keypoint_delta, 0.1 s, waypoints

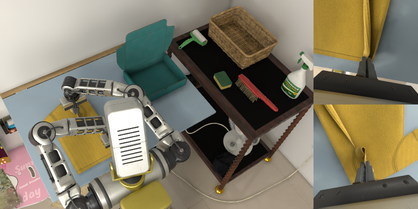R -296 1406 903, 0 100 0, -84 0 -55, 3. L -97 1427 729, 0 100 0, 84 0 54, 4. Base. Camera 1460, 6 82 56, 100 -7 0

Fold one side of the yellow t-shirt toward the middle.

R508494507495499496503499500 L504498503496500497504500502 B500500500
